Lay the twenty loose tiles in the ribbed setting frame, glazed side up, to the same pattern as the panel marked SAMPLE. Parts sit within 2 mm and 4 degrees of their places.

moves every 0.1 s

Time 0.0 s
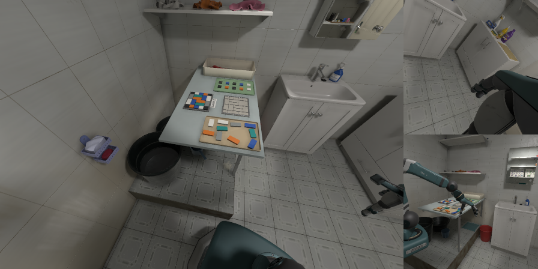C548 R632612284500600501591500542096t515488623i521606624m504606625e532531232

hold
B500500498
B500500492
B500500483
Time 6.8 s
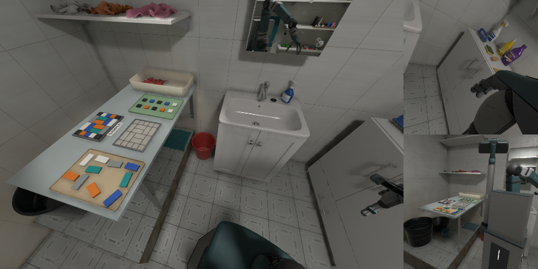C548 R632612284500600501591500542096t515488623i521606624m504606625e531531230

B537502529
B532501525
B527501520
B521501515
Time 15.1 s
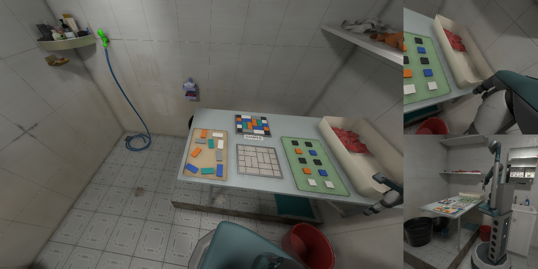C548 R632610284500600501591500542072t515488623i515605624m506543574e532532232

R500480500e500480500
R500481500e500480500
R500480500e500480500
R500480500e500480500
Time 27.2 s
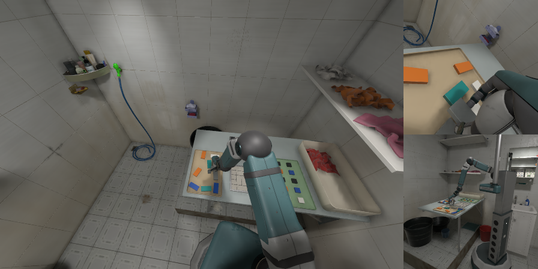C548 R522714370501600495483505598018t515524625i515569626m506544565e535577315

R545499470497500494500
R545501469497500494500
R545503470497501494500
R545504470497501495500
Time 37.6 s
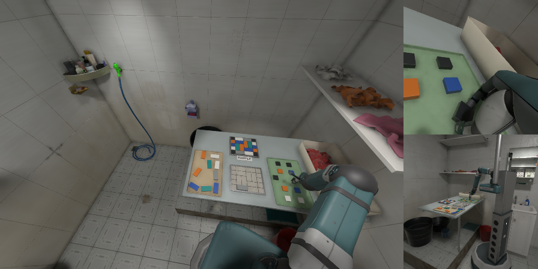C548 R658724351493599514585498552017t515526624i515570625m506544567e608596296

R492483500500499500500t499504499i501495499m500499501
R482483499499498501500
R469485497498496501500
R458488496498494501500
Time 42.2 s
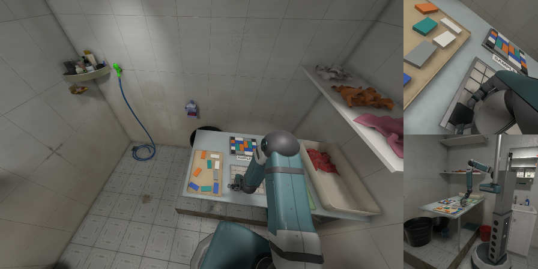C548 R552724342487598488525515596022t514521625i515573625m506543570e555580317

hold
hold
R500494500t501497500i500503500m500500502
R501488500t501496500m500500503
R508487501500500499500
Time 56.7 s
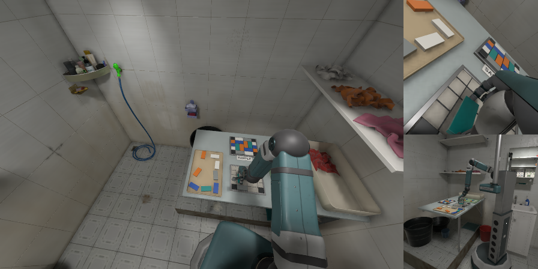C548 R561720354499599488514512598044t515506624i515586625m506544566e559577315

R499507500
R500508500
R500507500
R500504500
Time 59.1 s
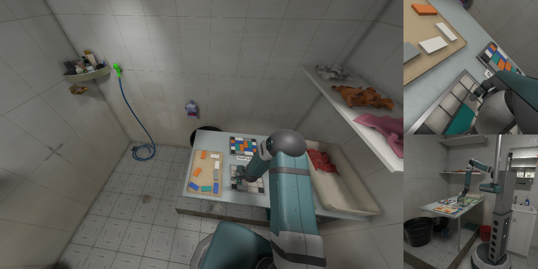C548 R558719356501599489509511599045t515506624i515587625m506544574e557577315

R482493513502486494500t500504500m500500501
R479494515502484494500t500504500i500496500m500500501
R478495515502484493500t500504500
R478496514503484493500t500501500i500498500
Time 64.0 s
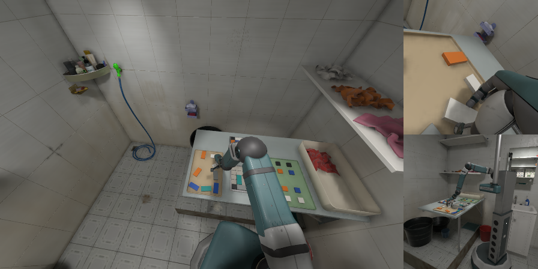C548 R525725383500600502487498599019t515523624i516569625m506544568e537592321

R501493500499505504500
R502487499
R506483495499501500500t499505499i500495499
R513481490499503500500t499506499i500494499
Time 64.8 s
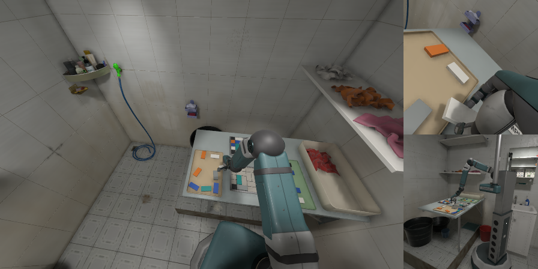C548 R539714372497600498501502600018t515523624i515569626m506544566e545578316

R542497468495510500500m500500499
R543498468496510500500t501506499
R543500468496510500500
R544501468496511500500
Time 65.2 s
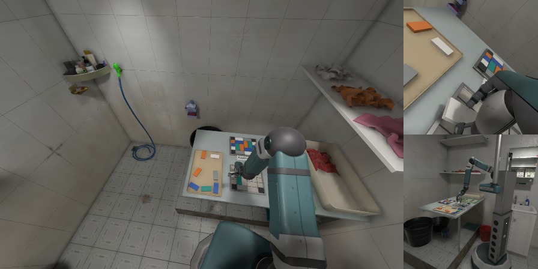C548 R556714358495600493516508598018t515523624i515568626m506544566e555573313

R544503468495512501500
R543504468496512501500
R541506470496512501500
R537508473496511501500
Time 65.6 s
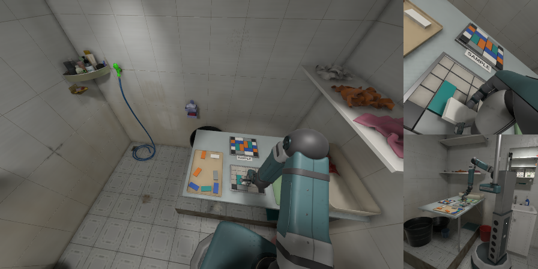C548 R573715344492599488534514593018t515523624i515568626m506544566e568572310

R529508479497509501500
R521507485498506500500
R512504492
R505502497500501500500
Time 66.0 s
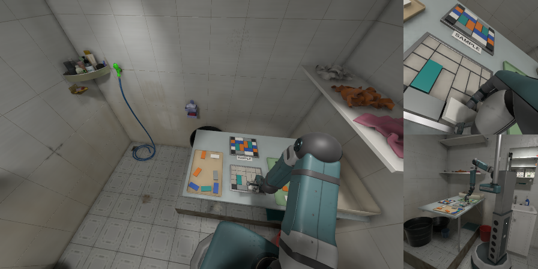C548 R581718338489598486542517589018t515523624i515568626m506544566e575574309

hold
hold
hold
Rt499506499
R500502500500498499500
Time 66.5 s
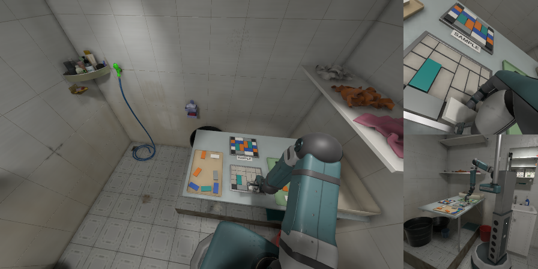C548 R582718337489598486542517589018t515523624i515568626m506544566e575574309

R501505501501495497500
R501509501501495497500
R500511501
R499510500
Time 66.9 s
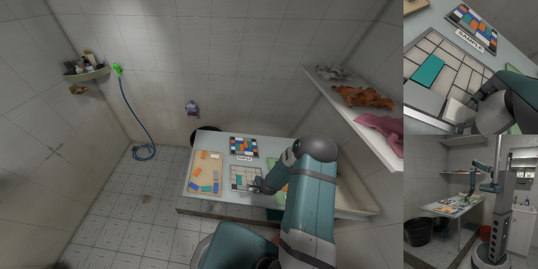C548 R582722338493599486538515591018t514523624i515568626m506544566e576578311

R500506500501500500500
R501503500
R502501501
R502500501500500500500
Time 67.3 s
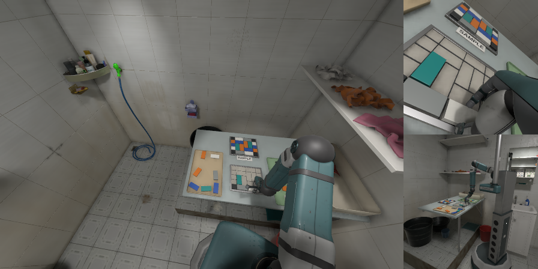C548 R583724338494599487538514591018t514523624i515568626m506544566e576580311

R502500500
Rt500503499i500497499
Rt500501500i500501500
Rt500498500i500503500
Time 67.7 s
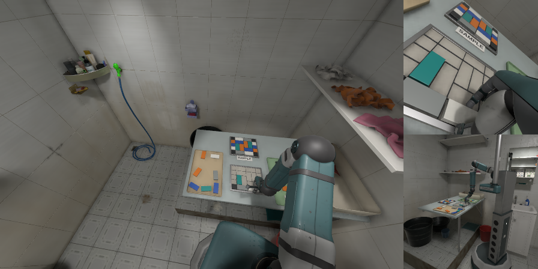C548 R583724338494599487538514591019t514522624i515568626m506544565e576580311

Rt500496500i500505500
Rt500495500i500507500m500500502
Rt500498500i500504500m500499505
Rt501500500m500500506
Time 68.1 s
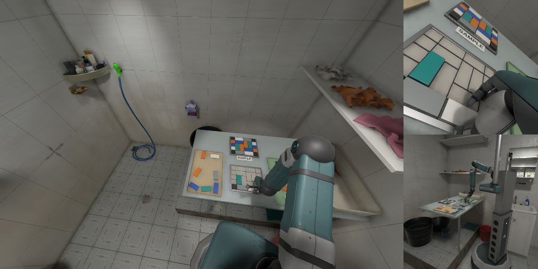C548 R583724338494599487538514591026t514518624i515575626m506544567e576580311

Rm500500506
hold
hold
R500494500t500498500i500502500m500500501
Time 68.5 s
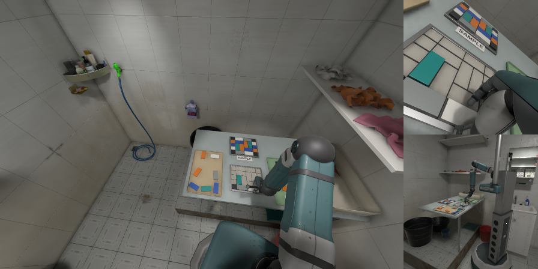C548 R583724338494599487538514591025t515519624i515575626m506544573e576580311

R501489501
R507487504500499499500
R515488508500498497500
R525489514500497496500
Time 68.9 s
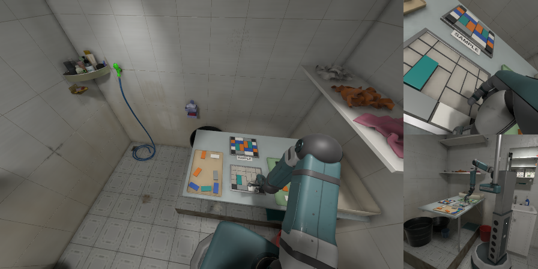C548 R586719340496599487537514592028t515517624i515576626m506544574e577575309

R533490519501497494500
R538492522501496493500
R540495522501496493500
R540497522501495492500
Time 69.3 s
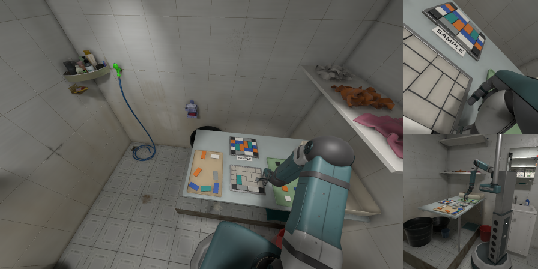C548 R602716349506599488533510594028t515517624i515576626m506544574e582575306

R540498522501494492500
R540500521501494491500
R540501522502494491500
R539504522502494490500
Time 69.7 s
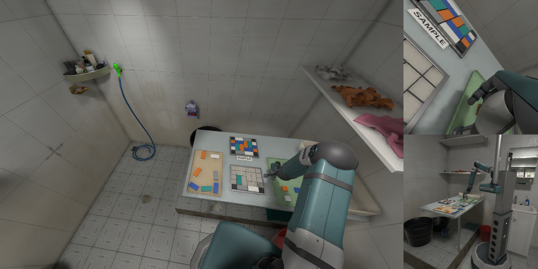C548 R619715358519598490526505597028t515517624i515576626m506544574e588581306

R538505522502494490500
R536506520502494490500
R532508517502494491500
R525509513501496492500
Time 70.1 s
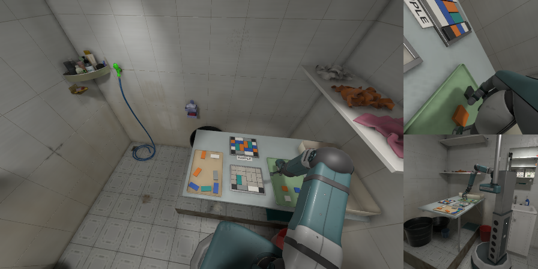C548 R635718367533594494517500598028t515517624i515576626m506544574e593590307

R517508509501497495500
R508504505501498497500
R502501501
hold
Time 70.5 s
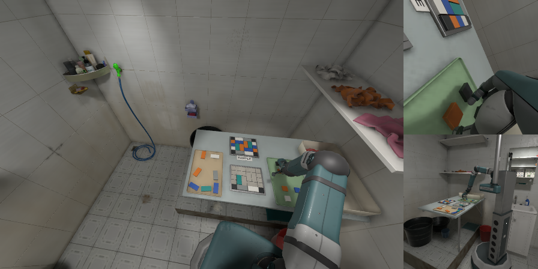C548 R640720370538592496514499599028t515517624i515576626m506544574e594594307

hold
R500508500500500500500
R500515500t500506500i500494500
R500514500
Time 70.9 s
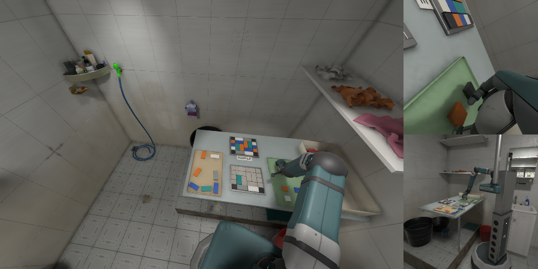C548 R640723370538592496514498599027t515518624i515576626m506544574e595597308

R500508500i500494500
R499503499t500505500i500494500
Rt500504500i500494500
R500501500t501504500i500494500
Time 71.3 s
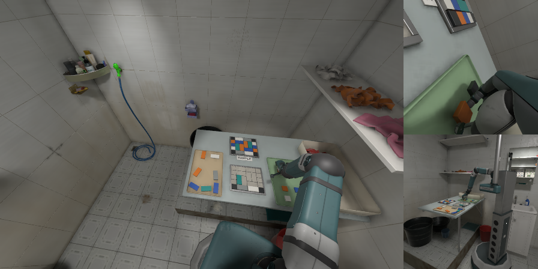C548 R640725370538592496514498599018t514524625i515569626m506544574e595599308

Rt501503499i500496499
R500500500t501506499i501494498m500500497
R500494500
R499487500t501507499m500500497
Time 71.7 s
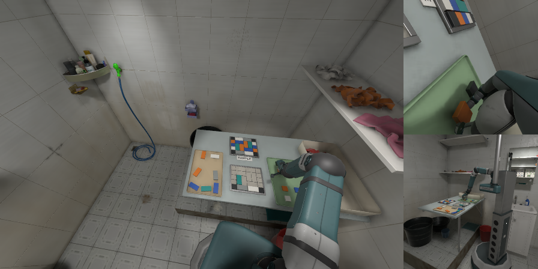C548 R640724369538592496514498599017t515524625i515567625m507544571e595598308

R494482497499500501500t501506499m500500497
R487480492498500503500m500500497
R475481485496501505500i500494499
R465484480495501507500
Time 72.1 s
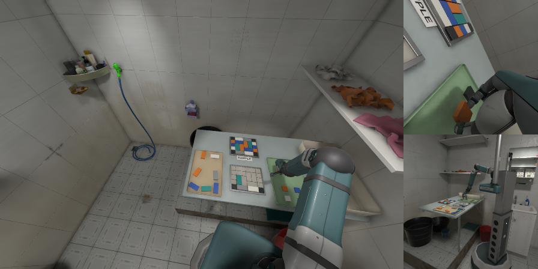C548 R632716365533594492515503599017t515524625i515568625m507544568e592588306

R459489476494501509500
R456494475493501509500
R455499474493501509500
R456503475493501508500t500507499i501493499
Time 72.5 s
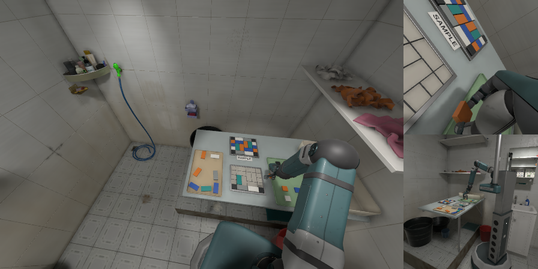C548 R612714354521596483515514598017t515524625i515568626m507544568e586577305

R458507476493501508500t500508499m500500499
R462509479494500507500i501492498m500500498
R471510484495500505500i501492498
R480510490497500503500
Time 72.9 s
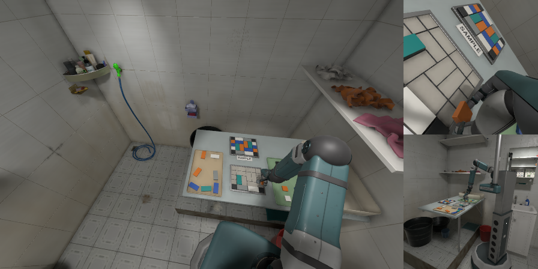C548 R598718345513596476514522597016t515524625i515567626m507544566e580575307

R489506495498500502500t500507499i501493499
Rt500506499i501495499
R499500500m500500501
hold
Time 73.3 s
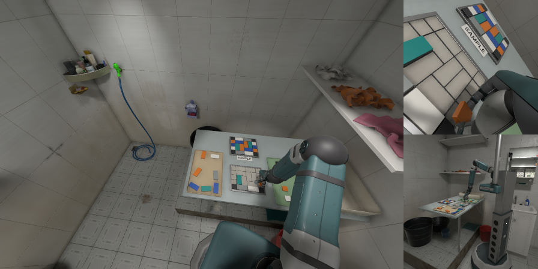C548 R596719345512596475514524596017t515524625i515568626m507544566e580576308

R500501500
R501504502
R501507503
R500508502500501501500
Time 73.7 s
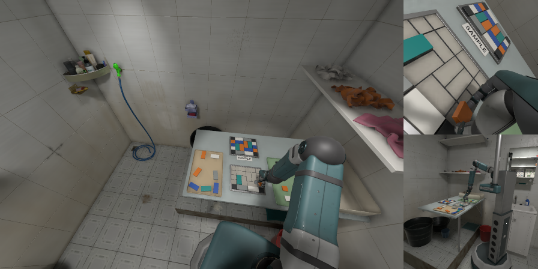C548 R596721345512596475514524596017t515524625i515568626m507544567e580578309

R500508501
R500507500500500500500
R500504500
R501502501
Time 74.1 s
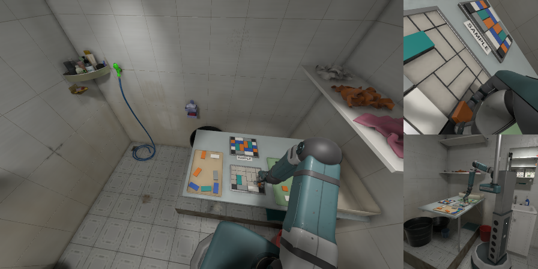C548 R596723345511596474514524596017t515524625i515568626m507544567e580580310

R502501501
R503500501
Rt500504499i500496499m500500501
Rt500502500i500499500
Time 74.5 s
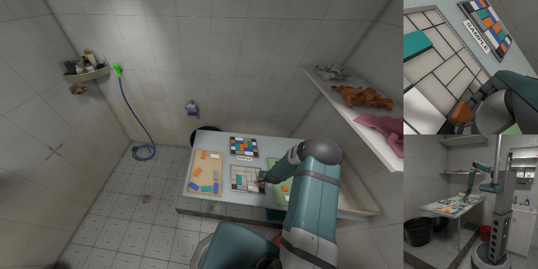C548 R597723346512596475514524596017t515523625i515567625m507544567e581581310

R501501501t500499500i500502500m500500499
Rt500497500i500504500m500500499
Rt500496500i500506500
Rt500497499m500500504
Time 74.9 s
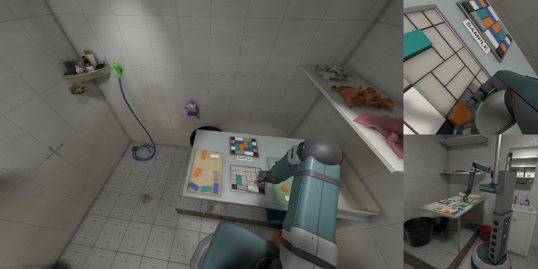C548 R597724346512596475514524596023t515519625i516570625m507544567e581581310

Rt500499499i500504500m500500505
Rt500501499m500500506
Ri499504500
Rm499500503
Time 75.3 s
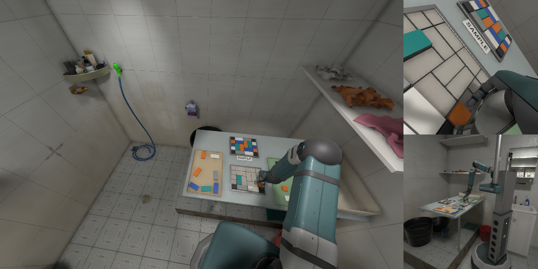C548 R597723346512596475514524596023t515520624i515572625m506543574e581581310

Ri499504500
hold
Ri500504501
R500499500t500498501i500506501
R500495500i500507501
R501490499t500498500i499506500
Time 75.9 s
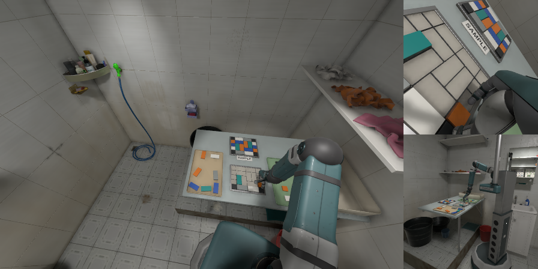C548 R597722346512596474514524596028t515518625i515579626m506544574e580580309

R505489498501503501500i500501500
R510491496501507502500i500498500
R516492493502512503500i500497500
R521492491503515503500
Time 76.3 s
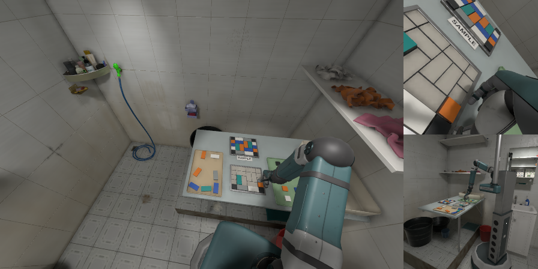C548 R602718344506597476526522594028t515517624i515578626m506544574e582576306

R522494489504516503500
R523495488504517503500
R524496489505517503500
R524497489505517503500
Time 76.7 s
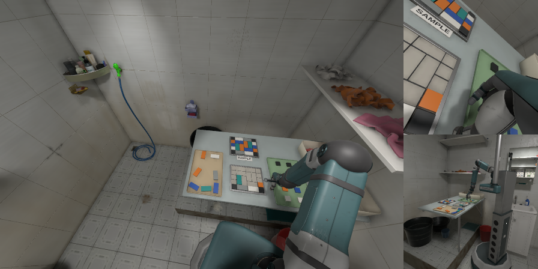C548 R611716339496598482548518586028t515517624i515577626m506544574e588575302

R524498488505517503500
R524498488505516503500
R523498488506516502500
R523498488506516502500
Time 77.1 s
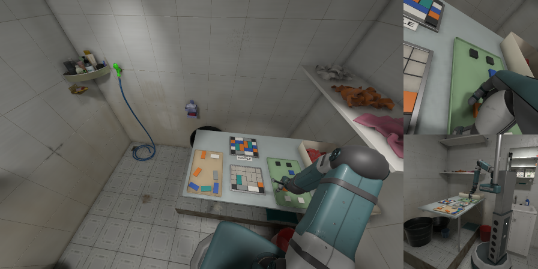C548 R620715335488599493567513573028t515517624i515577626m506544574e594574298

R523499488506516502500
R523500487506516502500
R523500487507517502500
R522501487507516502500
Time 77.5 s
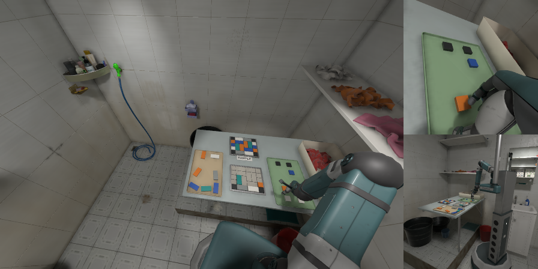C548 R630715331485599506583510555028t515517624i515577626m506544574e600575293

R521502487508516501500
R521502487508516501500
R521502487508515501500
R521502488509515500500
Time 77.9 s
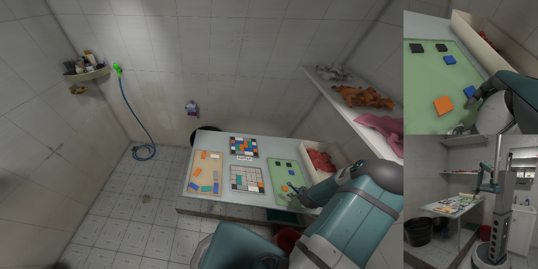C548 R638716326486597521593506535028t515517624i515577626m506544574e605578289

R521503488510515500500
R520504487510515500500
R520504487510514499500
R519505487510514499500
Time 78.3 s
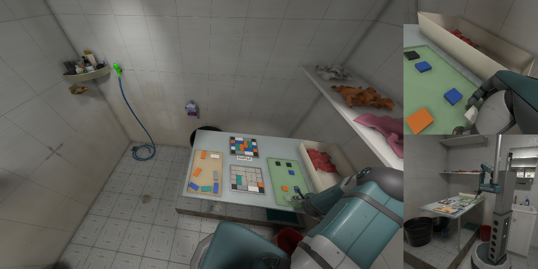C548 R647717322493592538599501515028t515517624i515577626m506544574e610582286

R518506489511513499500
R516507490510511498500
R512507492508509498500
R508506494506506499500
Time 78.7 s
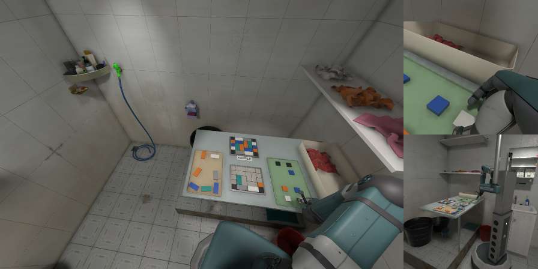C548 R653720318501586551600499499028t515517624i515577626m506544574e615588284

R504503496
R502501498
R501500499500500500500
hold
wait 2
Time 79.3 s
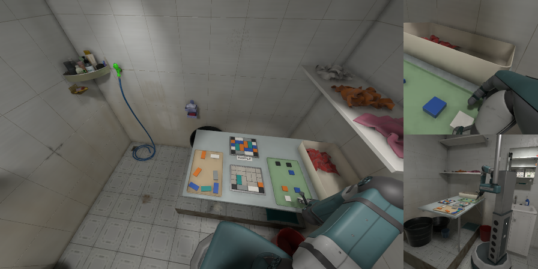C548 R654720318503586552600498498028t515517624i515577626m506544574e616590283

R499507501
R499514502t500504500i500494499
R499514502
R500509501t500504500i500494500
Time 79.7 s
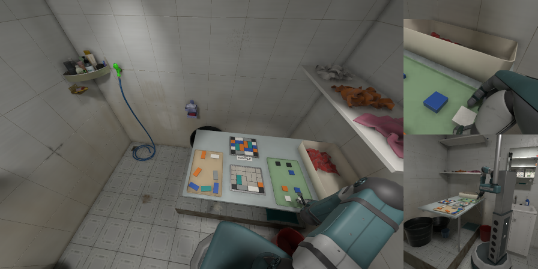C548 R654725318502586552600498498024t515520624i515573625m506543574e616594284

Rt500504500i500496500
R500501499i500496500
Rt500504500i500495500
Rt500504500
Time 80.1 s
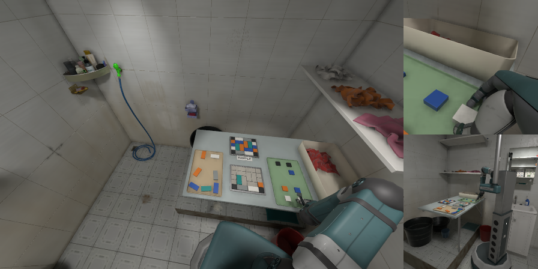C548 R654725318502586552600498498019t516522624i515569625m506543574e617595284

Rt499505500i500495500
R500501500t499502499i500497499
Rt500506499i501494499m500500497
hold
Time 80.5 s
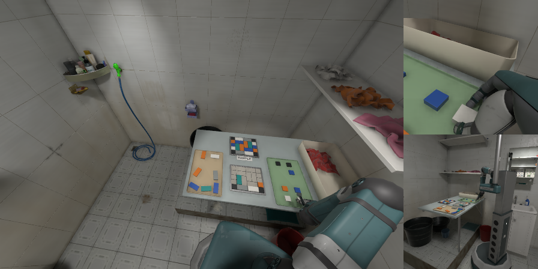C548 R654725319502586552600498498017t516523624i515568625m506544573e617595284

Rt500507499i501494499m500500497
Rm500500497
Rm500500497
hold
R501500500497497500500m500500497
R501500501493494499500
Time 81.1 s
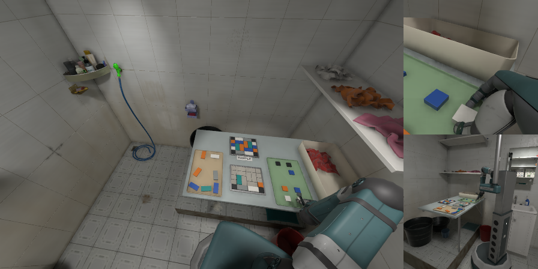C548 R654725319502586551600499499017t516524624i516567626m506544569e617594284

R501499501490491499500t499505499i500495499m500501498
R501499501489489499500
R501499502488488499500t499504499i500496499
R501500502488488498500m500500501
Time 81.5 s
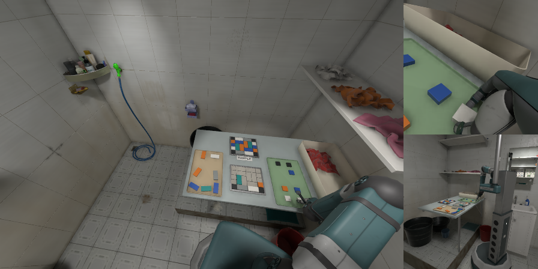C548 R654725319496593536599498515018t516524624i515568626m506544566e616591284

R500500502489487497500
R500500502489487497500
R500500503490487497500
R500500503490487497500
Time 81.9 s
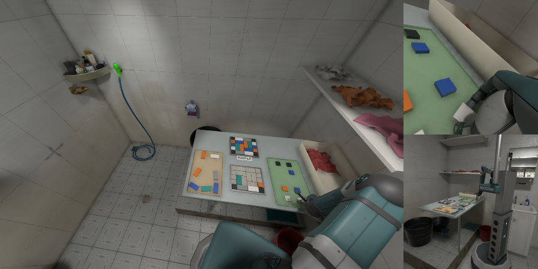C548 R654725319495598521595498532017t516524624i515568625m506544567e615589285

R499500502490486496500
R499500502491486495500
R499500502492486495500
R499500502492487495500
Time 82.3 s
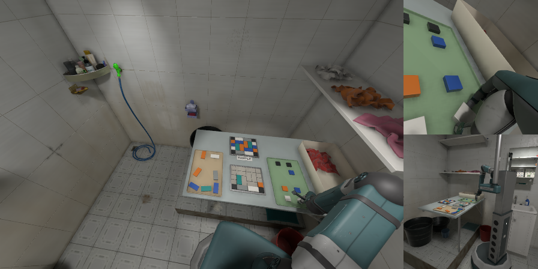C548 R654725319500600505585498553017t516524624i515568625m506544567e614588286

R499500501493489495500
R499499501495491496500
R499493501497495498500
R499487501
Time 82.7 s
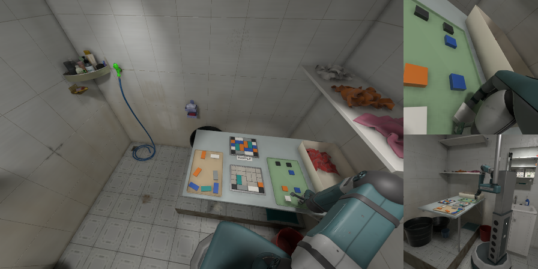C548 R654724319505600497577498564017t516524624i515568625m506544567e613587286

R493483502500499500500
R484483505499497501500
R471484510499495502500
R460487513498493503500
